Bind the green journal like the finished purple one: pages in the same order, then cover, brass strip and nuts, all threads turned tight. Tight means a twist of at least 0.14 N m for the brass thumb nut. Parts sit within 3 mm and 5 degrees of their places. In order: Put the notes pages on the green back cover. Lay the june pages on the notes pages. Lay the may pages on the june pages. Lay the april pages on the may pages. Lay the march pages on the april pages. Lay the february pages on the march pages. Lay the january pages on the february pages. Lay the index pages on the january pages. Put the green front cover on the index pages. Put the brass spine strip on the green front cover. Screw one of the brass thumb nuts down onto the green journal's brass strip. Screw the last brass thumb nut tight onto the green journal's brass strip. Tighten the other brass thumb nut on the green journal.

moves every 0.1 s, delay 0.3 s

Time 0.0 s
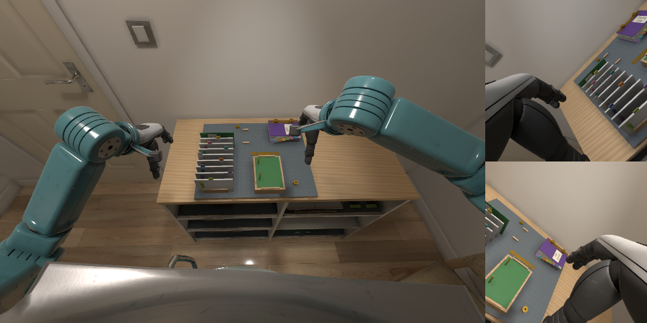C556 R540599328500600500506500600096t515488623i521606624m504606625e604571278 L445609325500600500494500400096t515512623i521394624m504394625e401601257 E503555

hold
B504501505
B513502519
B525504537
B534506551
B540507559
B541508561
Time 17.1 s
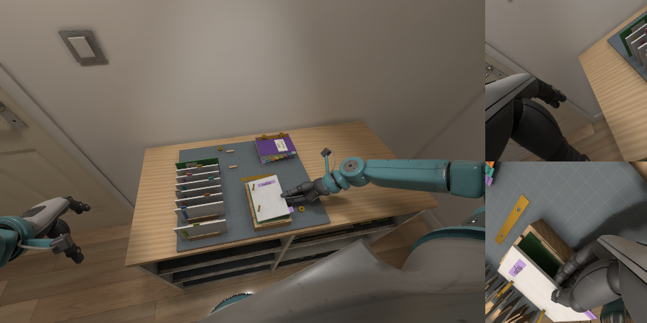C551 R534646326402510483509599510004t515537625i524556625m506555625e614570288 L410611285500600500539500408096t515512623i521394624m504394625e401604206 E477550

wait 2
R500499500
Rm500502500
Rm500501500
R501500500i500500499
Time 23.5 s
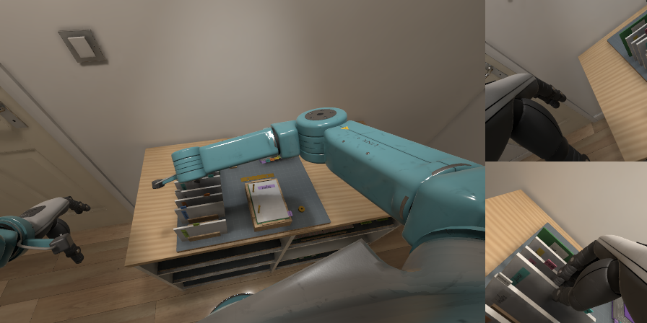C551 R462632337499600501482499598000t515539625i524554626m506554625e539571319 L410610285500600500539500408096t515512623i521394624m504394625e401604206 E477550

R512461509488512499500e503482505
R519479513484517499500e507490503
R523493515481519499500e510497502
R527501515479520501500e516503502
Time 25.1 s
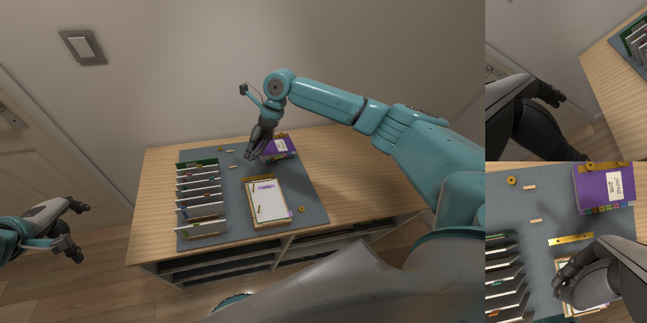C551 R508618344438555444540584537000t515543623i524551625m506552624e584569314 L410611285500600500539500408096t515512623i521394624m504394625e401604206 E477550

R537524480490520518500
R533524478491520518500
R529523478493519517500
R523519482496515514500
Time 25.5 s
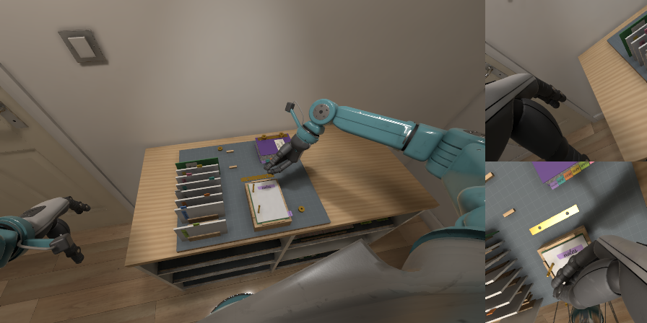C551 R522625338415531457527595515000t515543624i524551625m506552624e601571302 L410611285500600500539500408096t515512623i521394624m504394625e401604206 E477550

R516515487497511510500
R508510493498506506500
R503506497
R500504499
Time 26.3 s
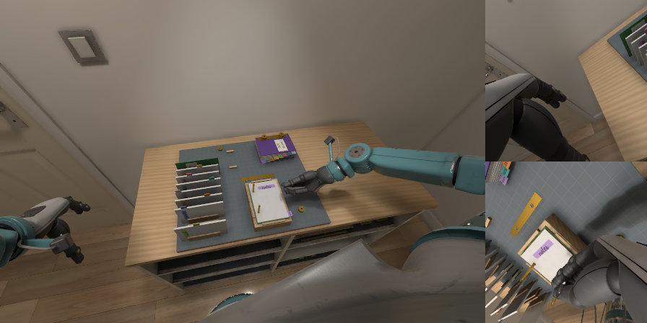C551 R534635329402503482503600501000t515543624i524551625m506552624e615569287 L410611285500600500539500408096t515512623i521394624m504394625e401604206 E477550

R488487502501492493500t500498500i500502500m501503500
R479483504503487488500t500494501i501506501m501505501
R471484505505483484500t500493501i501508501m500506501
R466485506508480481500i500505500m500504501
R464486506510478481500e464509534
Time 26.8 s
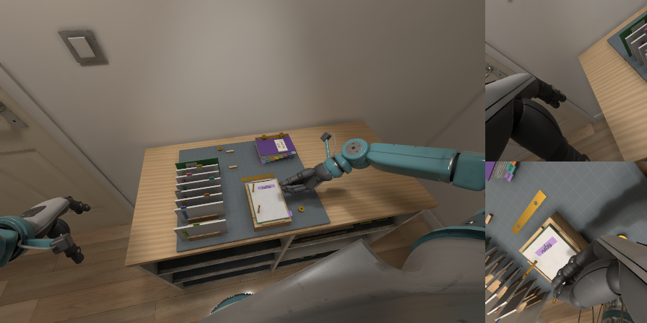C551 R531633329403508477507600502000t515542624i524552625m506553624e614568289 L410611285500600500539500408096t515512623i521394624m504394625e401604206 E477550

R463487507511478481500e458507535
R462488506513478482500t500499500
R461490505514478483500
R461492504515478485500
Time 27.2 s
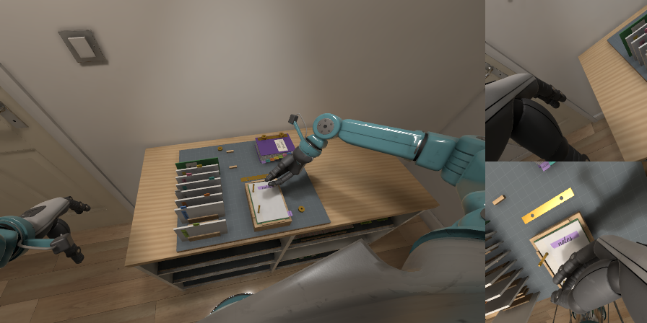C551 R517627331422539451532592521008t515536625i524558625m506558625e598572304 L410611285500600500539500408096t515512623i521394624m504394625e401604206 E477550

R462494504517478486500
R462495503518478488500
R462497502519478489500
R462499501520478491500
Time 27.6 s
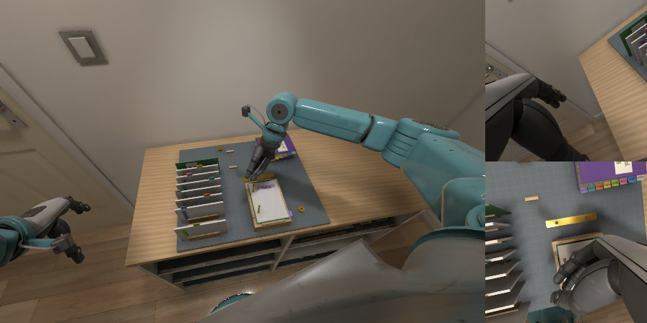C551 R501624333453566441541575552008t515535625i524558625m506559625e576572316 L410611285500600500539500408096t515512623i521394624m504394625e401604206 E477550

R462501501520478493500
R463503500521479494500e462493504
R464504500521479496500
R464505500521478498500
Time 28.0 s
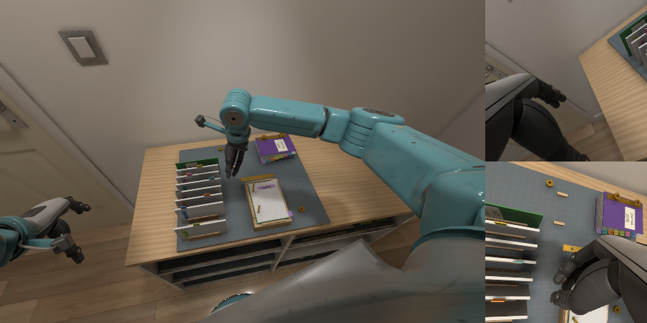C551 R486624334483587453529550582008t515535625i524558625m506559625e557570321 L410611285500600500539500408096t515512623i521394624m504394625e401604206 E477550

R466508500521479499500
R470510499519481501500
R478511500514486502500
R485512500509490501500
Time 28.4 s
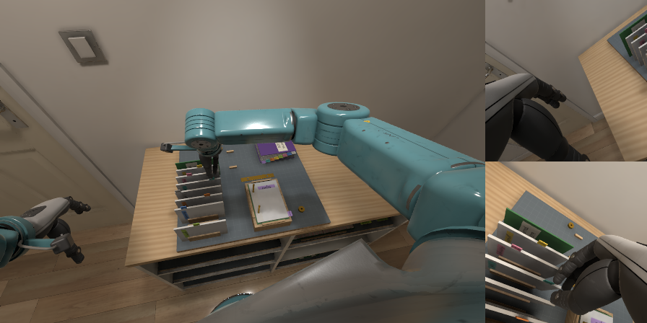C551 R471626336500598480501520598008t515535625i524558625m506559625e543569320 L410611285500600500539500408096t515512623i521394624m504394625e401604206 E477550

R493511500505495501500
R498507500
R501504500
hold
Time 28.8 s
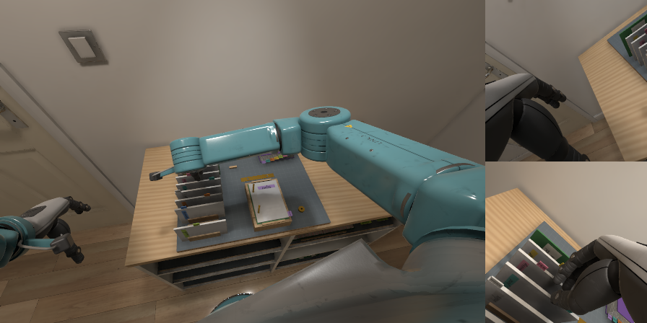C551 R463631337501600498483502599008t515535625i524558625m506559625e539571319 L410611285500600500539500408096t515512623i521394624m504394625e401604206 E477550

R500500500
hold
R500501500
R503508501
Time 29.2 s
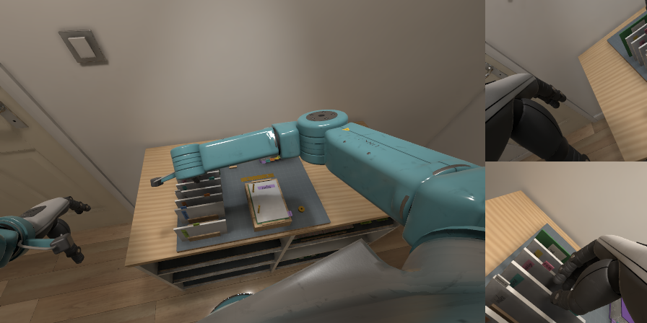C551 R462633336500600500482500598008t515535625i524558625m506559625e539572318 L410611285500600500539500408096t515512623i521394624m504394625e401604206 E477550

R505515501e502504499
R504516500
R501512500
R500507499
hold
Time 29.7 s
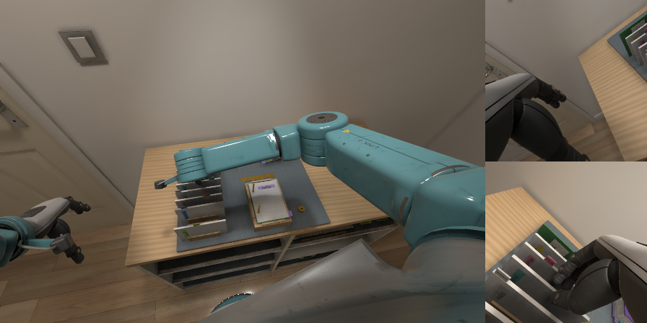C551 R463637337500600500482500598008t515535625i524558625m506559625e540573318 L410611285500600500539500408096t515512623i521394624m504394625e401604206 E477550

R500501500
hold
Rm500501500
Rt500504500i500497500m500498500
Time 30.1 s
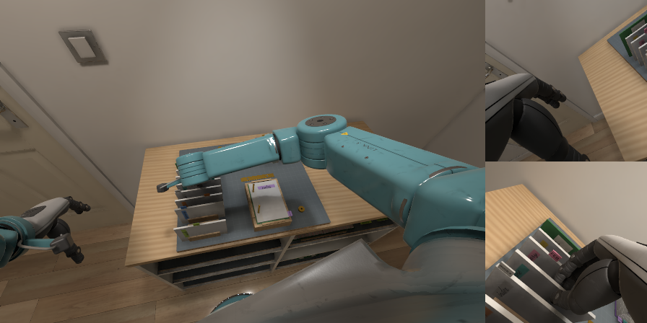C551 R463639336500600500482500598008t515535625i524558625m506558625e540574317 L410611285500600500539500408096t515512623i521394624m504394625e401604206 E477550

Rt500506500i500495500m500495500
Ri500495500
Rt500502500i499496500m500495500
Rt501507498i499497499m500498499
Rt501513495i498495497m499496497
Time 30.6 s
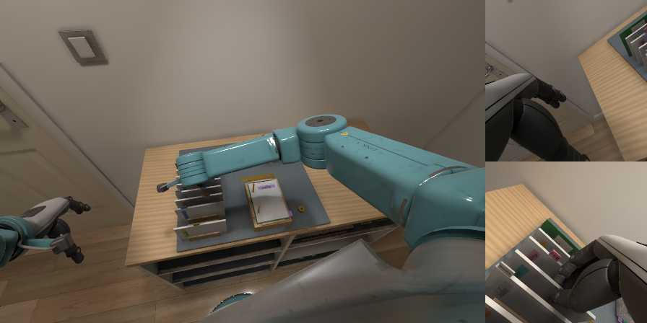C551 R463639337500600500482500598003t515538625i525556626m506556626e540574317 L410611285500600500539500408096t515512623i521394624m504394625e401604206 E477550

Rt502518493i498493497m499494496
R500497500i498493497
R500491501i498491497m500492496
R500478501
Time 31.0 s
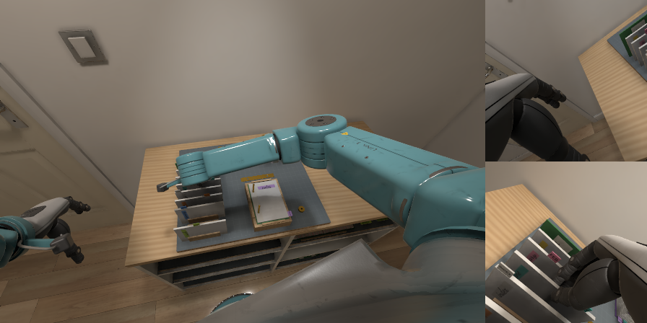C551 R463639337500600500482500598001t515539625i524555626m506555626e540574317 L410611285500600500539500408096t515512623i521394624m504394625e401604206 E477550

R500465500
R499452500e502476510
R500444501499501500500e501470511
R506448505494506499500
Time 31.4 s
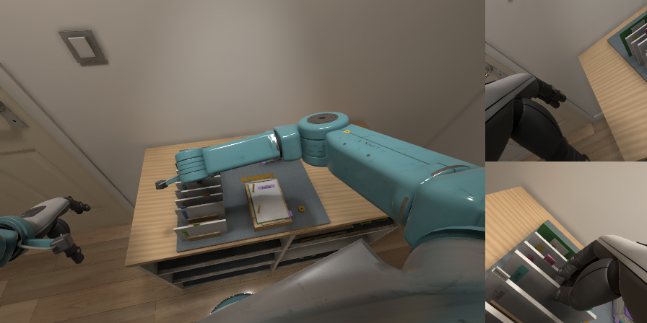C551 R464634337500600500482500598000t515540624i524555626m507555625e540572318 L410611285500600500539500408096t515512623i521394624m504394625e401604206 E477550

R512460509488512498500
R518478512483517499500
R523493513481520500500
R528502514480520501500
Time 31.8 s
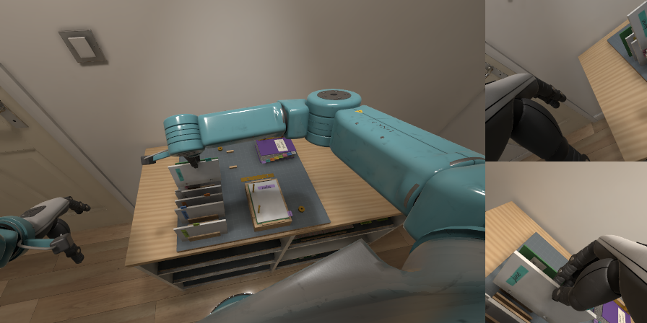C551 R465611338500600494488506599000t515540624i524554626m507555625e542560323 L410611285500600500539500408096t515512623i521394624m504394625e401604206 E477550

R530505513480520502500
R533506511480521504500
R535507508481521506500e531507499
R538510506481520507500e537508497
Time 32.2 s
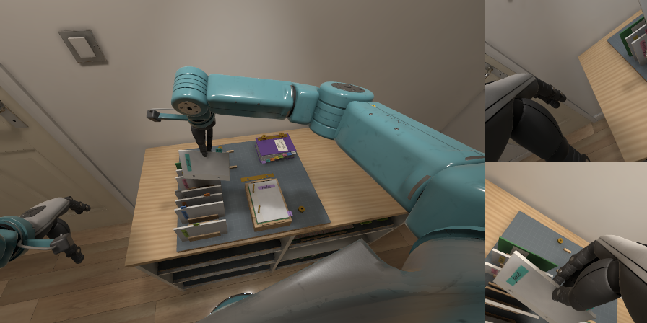C551 R474607342495595470512530595000t515540624i524554626m507555625e546560323 L410611285500600500539500408096t515512623i521394624m504394625e401604206 E477550

R539512504482520509500
R541514501483521510500
R542515498483521511500
R542517494484520513500
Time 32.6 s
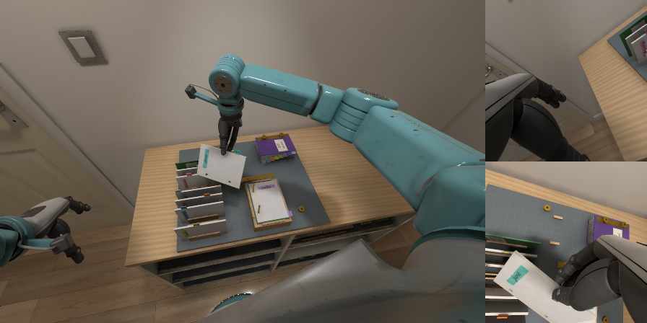C551 R490611345472580446536561571000t515540624i524554626m507555625e563565322 L410611285500600500539500408096t515512623i521394624m504394625e401604206 E477550

R541518491485520514500
R541520488487520515500
R540522485488521516500
R538523482489520517500
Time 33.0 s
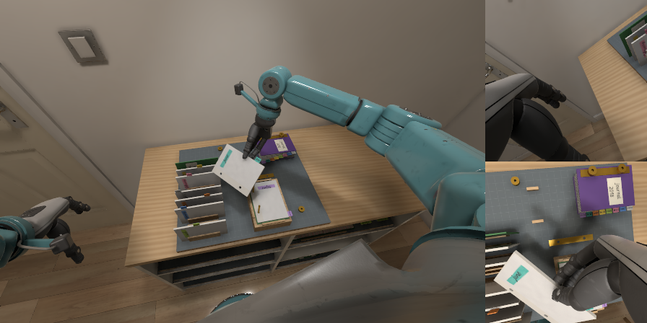C551 R507617343442558443541582541000t515540624i524554626m507555625e585571313 L410611285500600500539500408096t515512623i521394624m504394625e401604206 E477550

R536523480490520518500
R532523478492520518500
R528523478493519517500
R522519481495515514500
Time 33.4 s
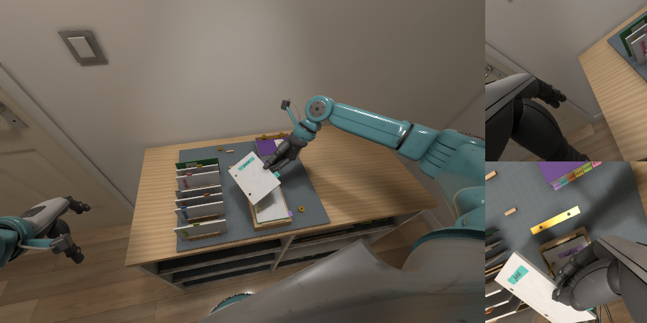C551 R520624338418534455530594517000t515540624i524554626m507555625e601572301 L410611285500600500539500408096t515512623i521394624m504394625e401604206 E477550

R516515486497511510500
R508510493499506505500e505497493
R502506498499502502500
R500503500
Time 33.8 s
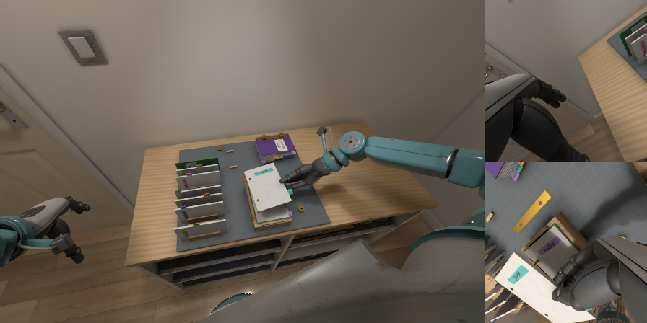C551 R532632330403509477508600502000t515540624i524554626m507555625e614568288 L410611285500600500539500408096t515512623i521394624m504394625e401604206 E477550

R500502499
hold
hold
hold
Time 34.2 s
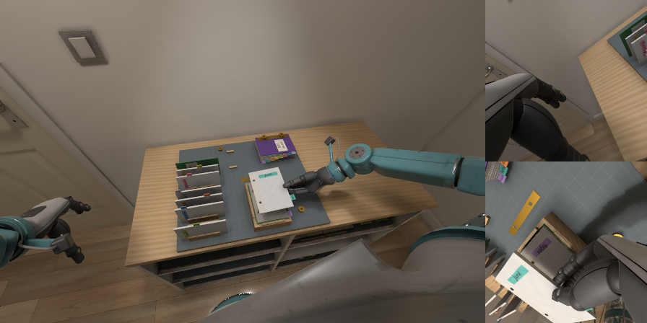C551 R534635328402503482503600500000t515540624i524554626m507555625e615568286 L410611285500600500539500408096t515512623i521394624m504394625e401604206 E477550

R499503500500501497500
R499505500500502495500
R499506500
R500507500
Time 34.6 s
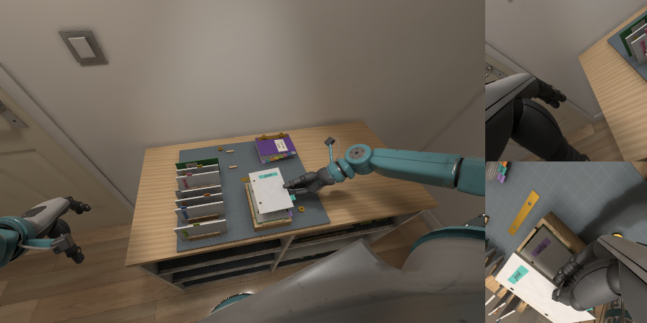C551 R534636328402504482504600500000t515540624i524554626m507555625e615568286 L410611285500600500539500408096t515512623i521394624m504394625e401604206 E477550

R500507500
R500508500
R500511500500500498500
R500513500501500496500
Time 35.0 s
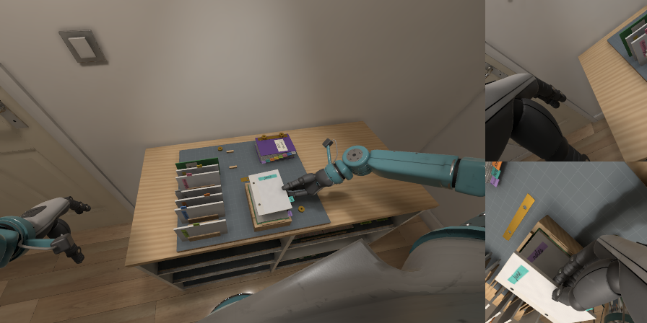C551 R534639328402508484508600500000t515540624i524554626m507555625e615569286 L410611285500600500539500408096t515512623i521394624m504394625e401604206 E477550

R499514500501500494500
R499513499501500494500
R500508500501500496500
hold
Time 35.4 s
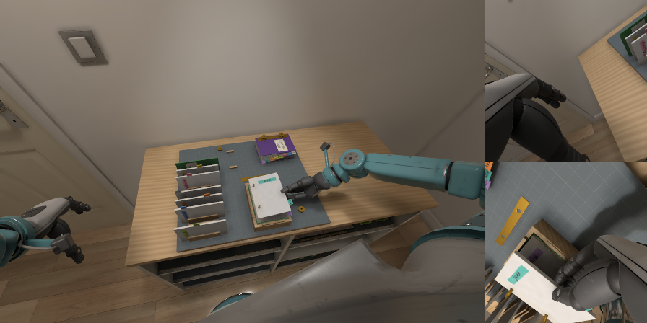C551 R534644328402512484512599501000t515540624i524554626m507555625e614571286 L410611285500600500539500408096t515512623i521394624m504394625e401604206 E477550

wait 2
Rt501508497i499496498m499496498
Rt501500500i500499500m500499500
Rt500499500i500501500m500501500
Rt500499500i500502500m500502500
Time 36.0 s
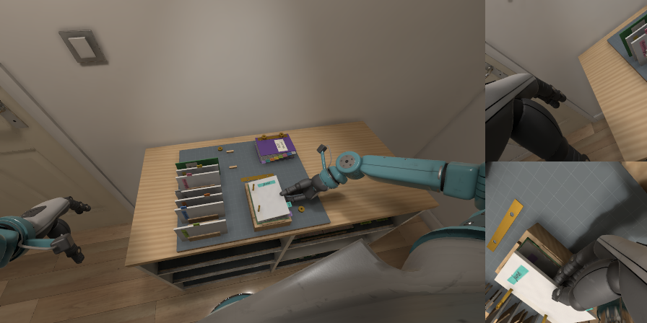C551 R533647328403517484517599502000t515540624i524554626m507555625e613573287 L410611285500600500539500408096t515512623i521394624m504394625e401604206 E477550

Rt500499500i500502500m500503500
Rt500498500i500503500m500503500
hold
hold
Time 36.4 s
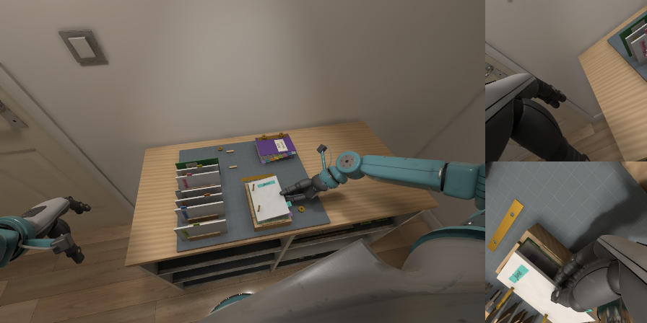C551 R533647328403517484517599502004t515537625i524556626m507556625e613572287 L410611285500600500539500408096t515512623i521394624m504394625e401604206 E477550

hold
hold
hold
R500499500m500501500
hold
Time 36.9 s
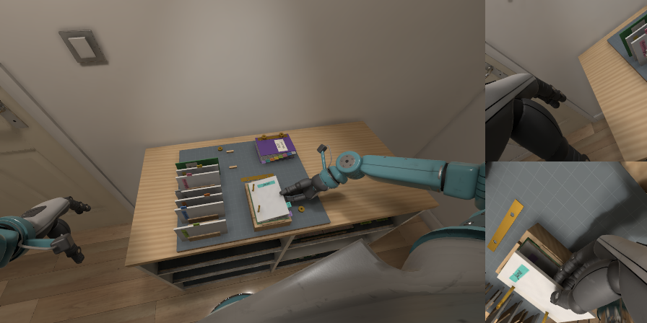C551 R533647328403517484517599502009t515535625i524559626m507559625e613572287 L410611285500600500539500408096t515512623i521394624m504394625e401604206 E477550

hold
R502501500
R504502501
R507504501
R508505501
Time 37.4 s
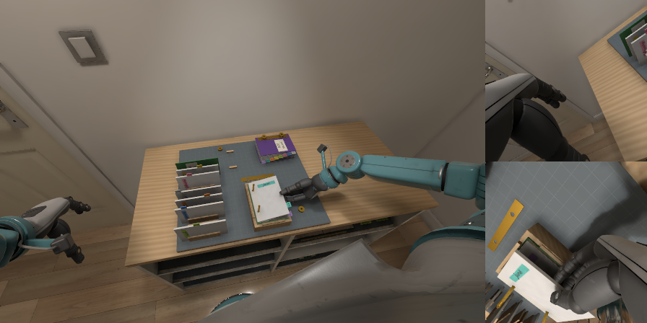C551 R533646328403517484517599502009t515535625i524559626m507560625e613572287 L410611285500600500539500408096t515512623i521394624m504394625e401604206 E477550

R510503502
R513500503m500499500
R512492502
R506480501500499500500
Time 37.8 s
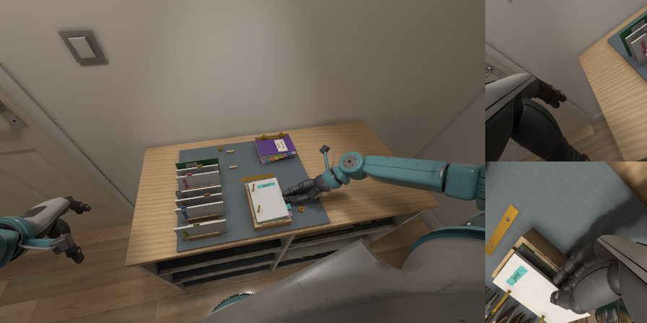C551 R537648329403517484517599502009t515535625i524559626m507560625e613573286 L410611285500600500539500408096t515512623i521394624m504394625e401604206 E477550

R494470500501495497500
R481463500503488492500
R471464499505482487500
R464471499506479483500
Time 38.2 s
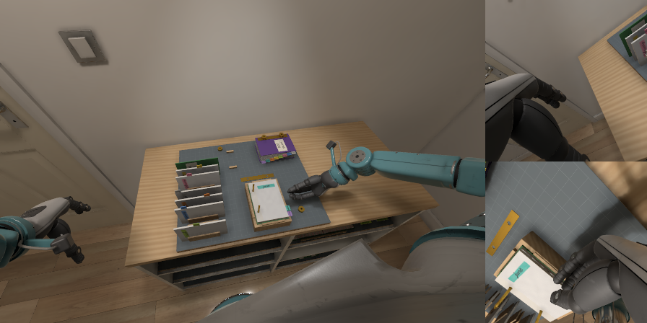C551 R539641329404518481518598503009t515535625i524559626m507559625e616567287 L410611285500600500539500408096t515512623i521394624m504394625e401604206 E477550

R459479499508477481500
R458482500510477481500
R458485499512477483500
R457487497513476484500
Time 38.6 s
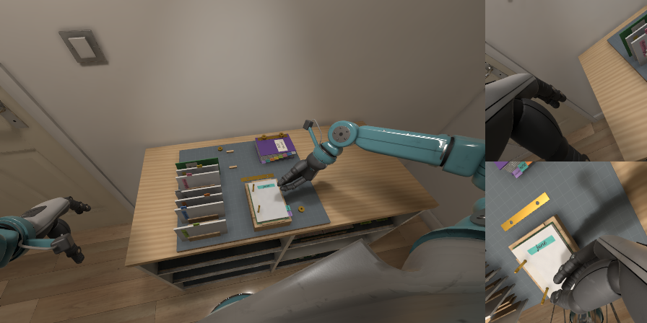C551 R525629328420542457537591520009t515535625i524559626m507559625e608569296 L410611285500600500539500408096t515512623i521394624m504394625e401604206 E477550

R457489496515476485500
R458491496516477486500
R458494495517477488500e447500523
R458496494518477490500e448497519
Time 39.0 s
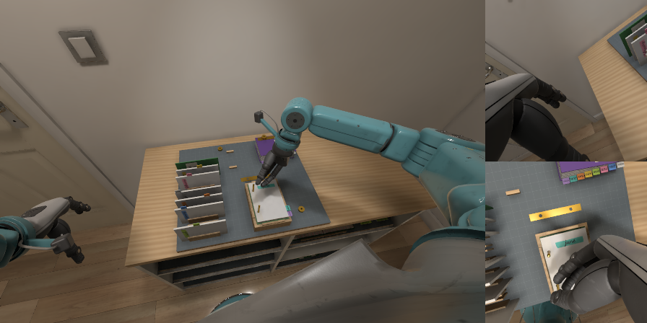C551 R510624327447565446545576547009t515535625i524559626m507559625e593574307 L410611285500600500539500408096t515512623i521394624m504394625e401604206 E477550

R458499494519477491500
R459501494519477493500
R459503493520476495500
R460506493521477496500
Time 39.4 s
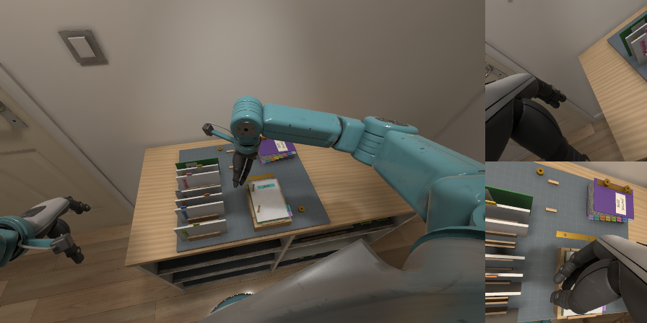C551 R492622325482588455532548582009t515535625i524559626m507559625e565574318 L410611285500600500539500408096t515512623i521394624m504394625e401604206 E477550

R461509493520478498500
R464511493519479500500
R470513494516482501500e479500496
R479514496512487502500
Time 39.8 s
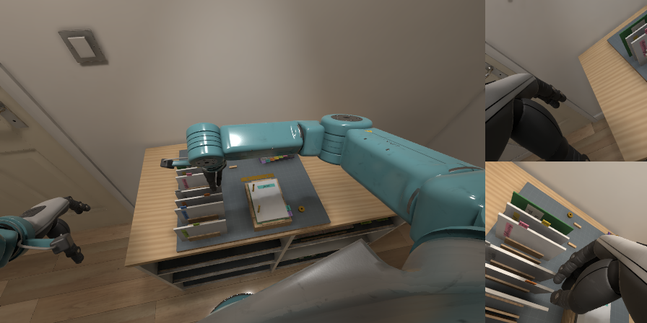C551 R477625323499597477507523597009t515535625i524559626m507559625e551574319 L410611285500600500539500408096t515512623i521394624m504394625e401604206 E477550

R488513498507492502500
R495510498
R499505500
R501502500500500500500
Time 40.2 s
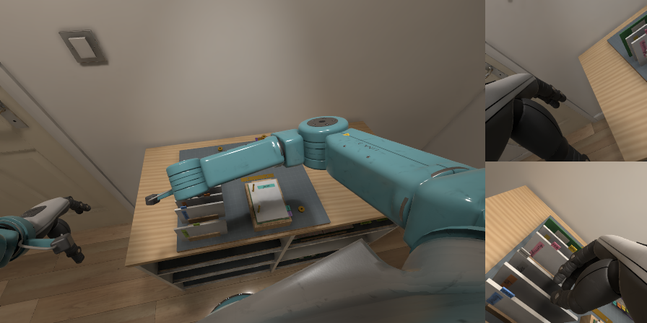C551 R465631322501600499484501599009t515535625i524559626m507559625e540575317 L410611285500600500539500408096t515512623i521394624m504394625e401604206 E477550

R501501500
hold
hold
R500508500
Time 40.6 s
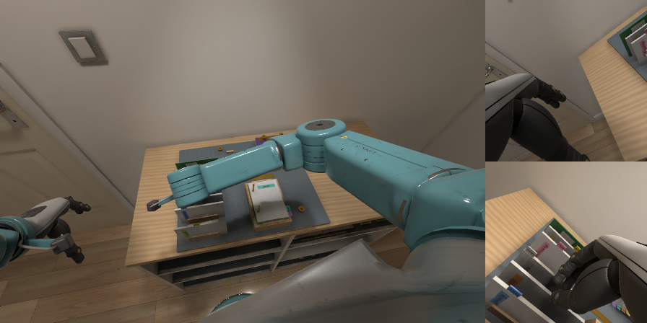C551 R465633322500600500482500598009t515535625i524559626m507559625e540576316 L410611285500600500539500408096t515512623i521394624m504394625e401604206 E477550

R499516500
R499516500
R500512500500500501500
hold
R501503499
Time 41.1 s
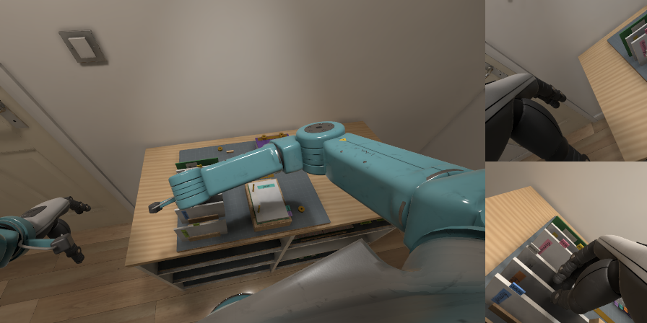C551 R465636322500600500482500598009t515535625i524559626m507559625e540578316 L410611285500600500539500408096t515512623i521394624m504394625e401604206 E477550

Rm499500500
hold
Rm499501501
R501504499
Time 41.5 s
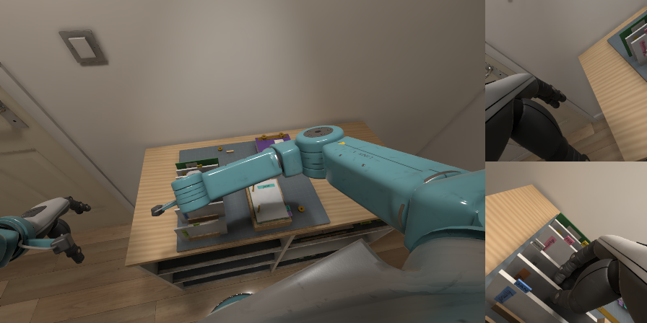C551 R464639322499600500482499598008t515535625i524559626m507558625e540579315 L410611285500600500539500408096t515512623i521394624m504394625e401604206 E477550

hold
R501505499
Rm500502501
hold
Rm501502501
Rt500504500i500496500m501499501
Rt500506499i500493499m500496500
Rm500496500
Rt500501500m500495500
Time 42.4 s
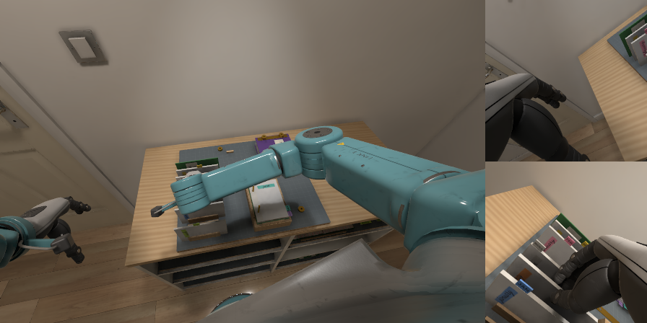C551 R464639322499600501482499598008t515535625i524559626m506558625e540579315 L410611285500600500539500408096t515512623i521394624m504394625e401604206 E477550

Rt500505498i499498499m500499499
Rt501511496i498495498m500497498
Rt502517494i498493498m499495497
Rt502517494i498492497m499494497
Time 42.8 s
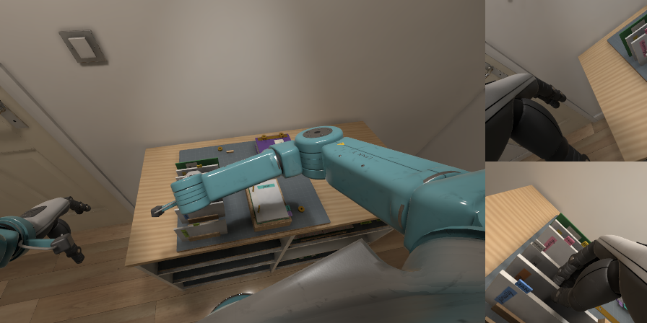C551 R464639322499600501482499598002t515537625i525554626m507554626e540579315 L410611285500600500539500408096t515512623i521394624m504394625e401604206 E477550

Rt502516494
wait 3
R501500500
R500497501
R499491502
R499478501e498488507
R500465500
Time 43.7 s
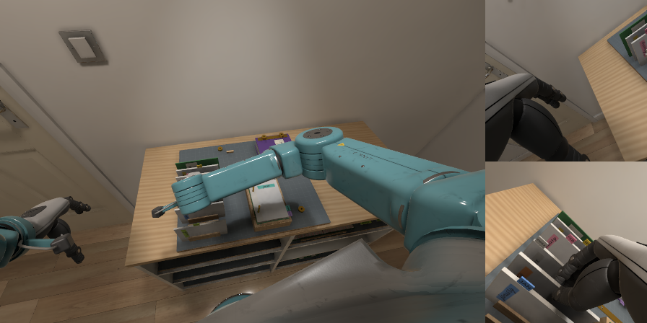C551 R465640321500600500482500598000t515540624i524555625m506555625e540580315 L410611285500600500539500408096t515512623i521394624m504394625e401604206 E477550

R499451501
R500443502499501500500
R505448507494506499500e499475510
R511461513488512498500
